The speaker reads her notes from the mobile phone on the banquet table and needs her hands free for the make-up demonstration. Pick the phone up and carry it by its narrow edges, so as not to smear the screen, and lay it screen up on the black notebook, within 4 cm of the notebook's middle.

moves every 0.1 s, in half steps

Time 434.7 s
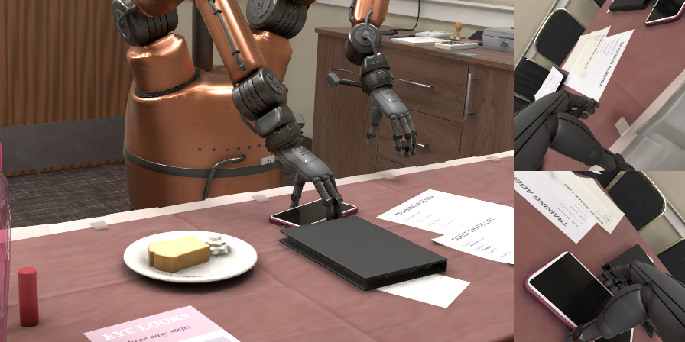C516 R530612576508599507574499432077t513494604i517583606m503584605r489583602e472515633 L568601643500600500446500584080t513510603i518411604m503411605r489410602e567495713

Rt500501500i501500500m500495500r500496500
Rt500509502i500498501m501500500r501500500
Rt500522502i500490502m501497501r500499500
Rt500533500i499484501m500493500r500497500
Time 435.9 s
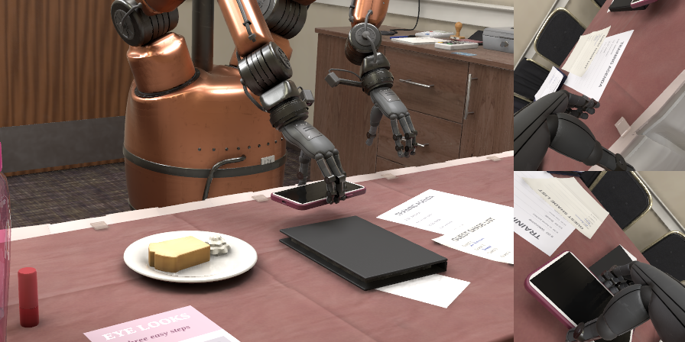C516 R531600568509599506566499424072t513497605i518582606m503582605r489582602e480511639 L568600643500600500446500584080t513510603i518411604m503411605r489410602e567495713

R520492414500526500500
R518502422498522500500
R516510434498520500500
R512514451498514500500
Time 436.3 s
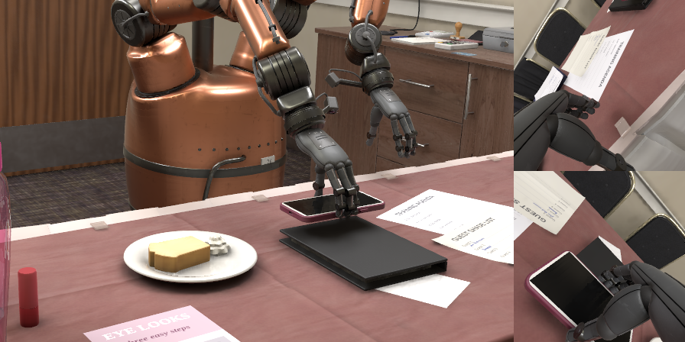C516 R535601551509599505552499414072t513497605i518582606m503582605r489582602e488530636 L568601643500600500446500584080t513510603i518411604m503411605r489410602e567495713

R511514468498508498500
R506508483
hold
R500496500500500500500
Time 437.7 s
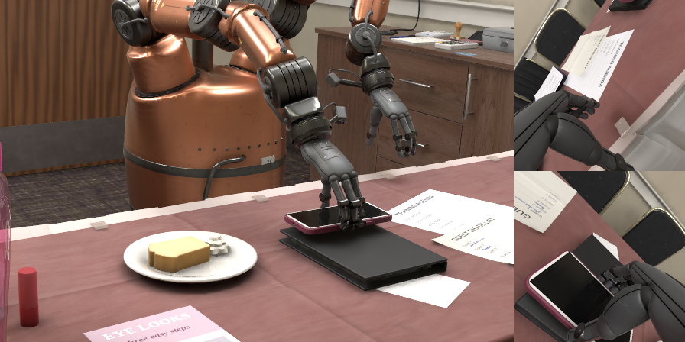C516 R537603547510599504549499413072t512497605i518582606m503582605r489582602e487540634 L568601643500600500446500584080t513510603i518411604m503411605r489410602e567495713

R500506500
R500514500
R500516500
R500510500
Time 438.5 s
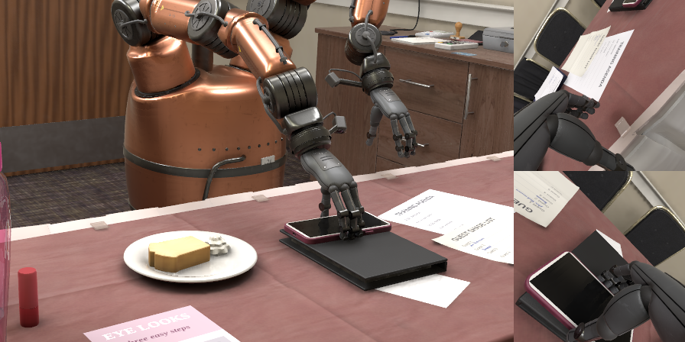C516 R537607547510599504549499413072t512497605i518581606m503582605r489582602e486544633 L568600643500600500446500584080t513510603i518411604m503411605r489410602e567495713

hold
Rt499524500i500487501m500493500r501497500
R500498500t500508501i500496501m500498500r500499500
Rt500499500i500501500m500501500r500501500
R498496502t500497500i500503500m500503500r500503500
R498496502t500496499i500505499m500505500r500503500
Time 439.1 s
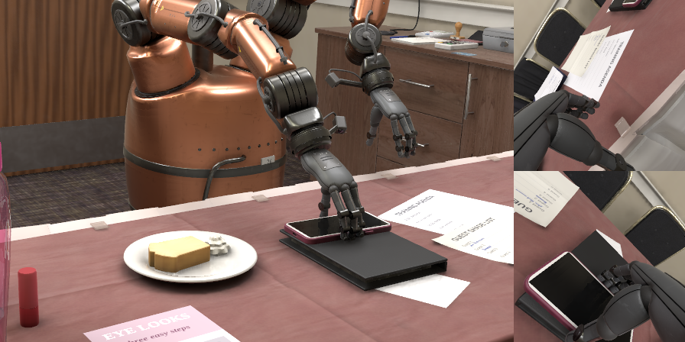C516 R537607547510599504549499413077t512494604i518584605m503584605r489584602e486543633 L568601643500600500446500584080t513510603i518411604m503411605r489410602e567495713

R500496500t500495499i500506499m500507500r500506500
R501498494496500499500t500497499i500504499m500505500
R502496488491500496500
R508494483487500493500
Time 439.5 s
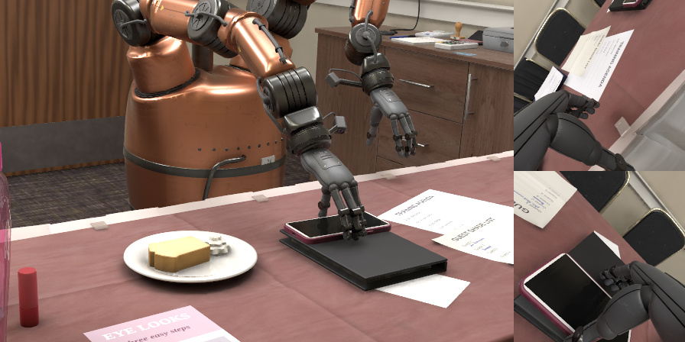C516 R537607546511599501549495413081t512489603i518589604m503590605r489590602e486543633 L568601643500600500446500584080t513510603i518411604m503411605r489410602e567495713

R510490480484500490500
R513490476480500488500
R514490474478500487500
R513490476478500487500t501500500
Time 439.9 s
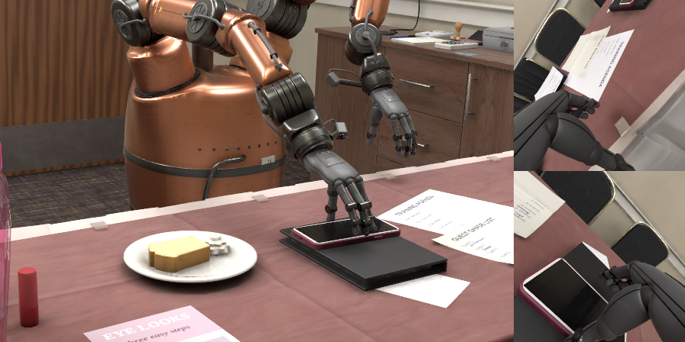C516 R540605540519597487548479415081t512489603i518589604m503590605r489590602e485543633 L568601643500600500446500584080t513510603i518411604m503411605r489410602e567495713

R513492478480500490500
R510492484485500493500
R506494489489500494500
R503496495
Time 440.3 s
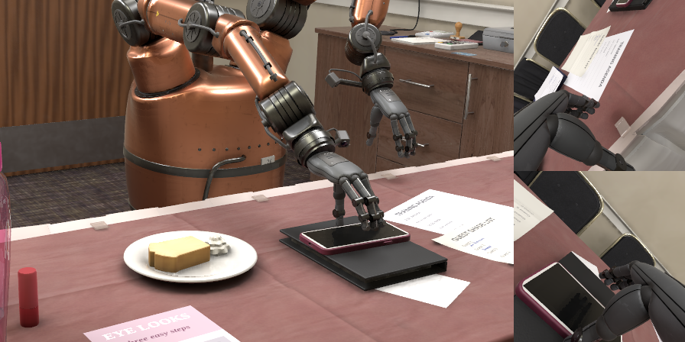C516 R542603536525594476546466418081t513489603i518589604m503590605r489590602e484545632 L568601643500600500446500584080t513510603i518411604m503411605r489410602e567495713

Rt500501500
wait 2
Rt499501500
Rt499500501
R498498502
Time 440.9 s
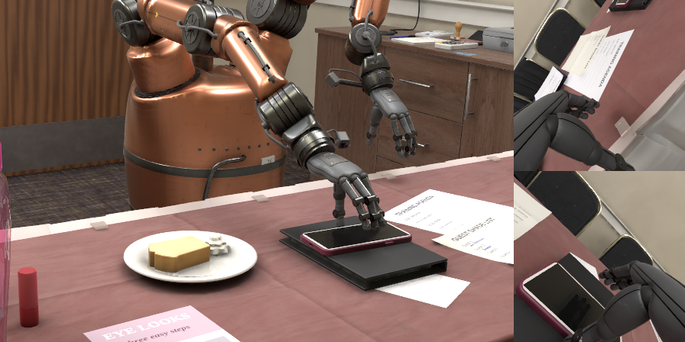C516 R542603536526593475546466418081t513489603i518589604m503590605r489590602e483546632 L568601643500600500446500584080t513510603i518411604m503411605r489410602e567495713

R497492505
R496478507
R496464509
R487448514
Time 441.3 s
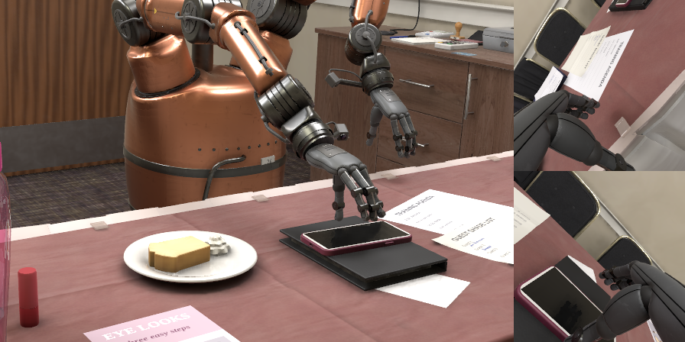C516 R541599537526593475546465418081t512489603i518589604m503590605r489590602e482538631 L568601643500600500446500584080t513510603i518411604m503411605r489410602e567495713

R479438524502500500500
R465436542507500504500
R451444557514500509500e483388531
R444452562518500510500e493398543
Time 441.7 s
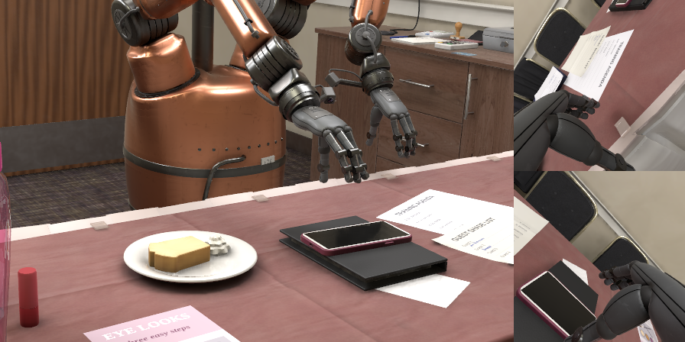C516 R534586545523595480547471416081t512489603i518589604m503590605r489590602e476516635 L568601643500600500446500584080t513510603i518411604m503411605r489410602e567495713

R443460558518500510500
R451470547516500510500
R464478535513500507500
R479488520507500504500
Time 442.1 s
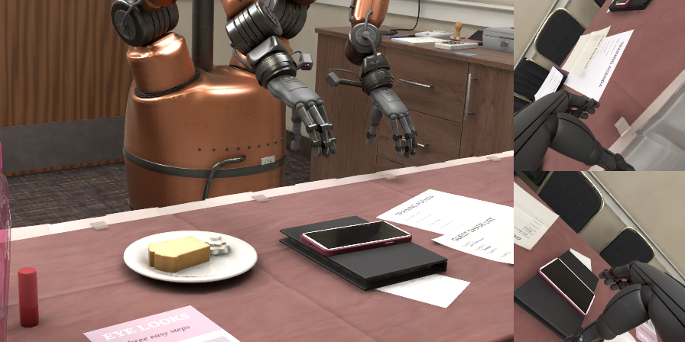C516 R524579556517598491548484414081t512489603i518589604m503590605r489590602e475501642 L568601643500600500446500584080t513510603i518411604m503411605r489410602e567495713

R493494507
hold
hold
hold
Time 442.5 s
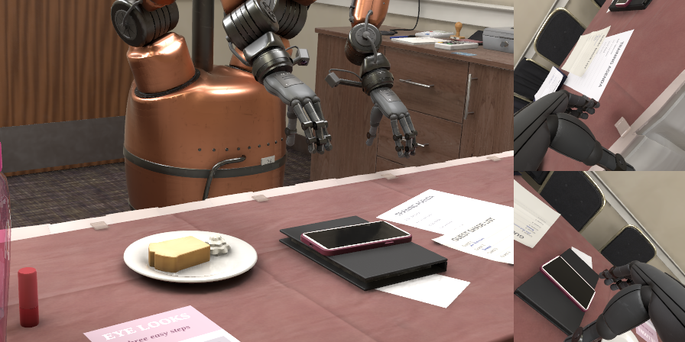C516 R523579557517598492548485414081t512489603i518589604m503590605r489590602e475500643 L568601643500600500446500584080t513510603i518411604m503411605r489410602e567495713

R500500500
hold
R500502500
hold
R500500500
hold
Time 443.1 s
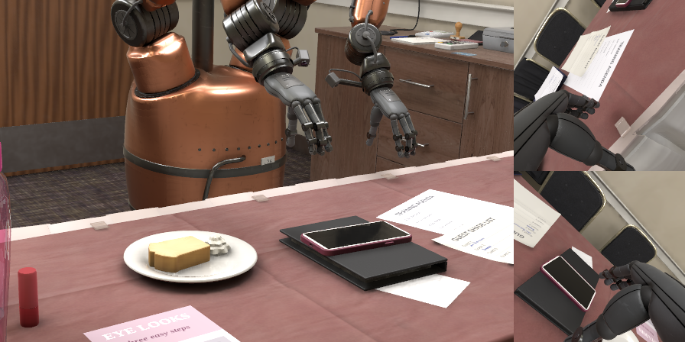C516 R523579557517598492548485414081t512489603i518589604m503590605r489590602e475501643 L568601643500600500446500584080t513510603i518411604m503411605r489410602e567495713

hold
hold
hold
hold
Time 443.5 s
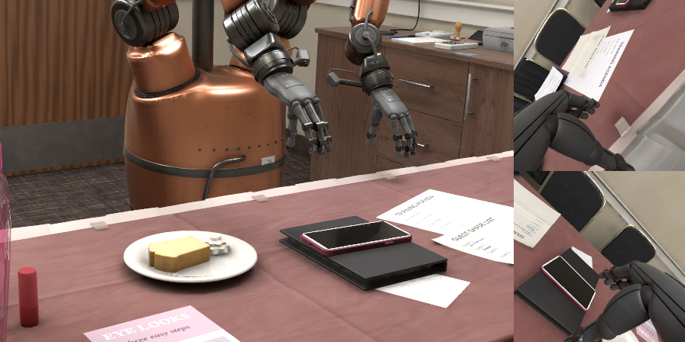C516 R523579557517598492548485414081t512489603i518589604m503590605r489590602e475501643 L568601643500600500446500584080t513510603i518411604m503411605r489410602e567495713

hold
hold
hold
hold
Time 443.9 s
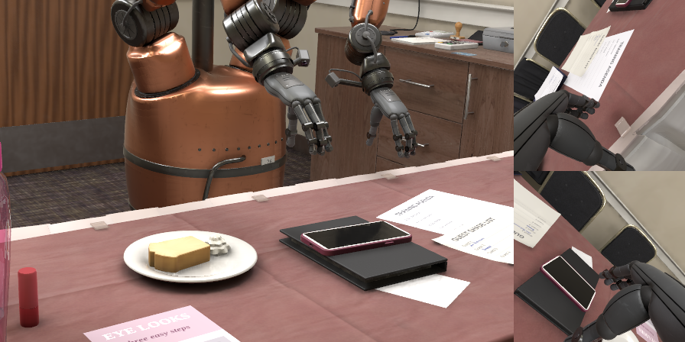C516 R523579557517598492548485414081t512489603i518589604m503590605r489590602e475501643 L568601643500600500446500584080t513510603i518411604m503411605r489410602e567495713

done
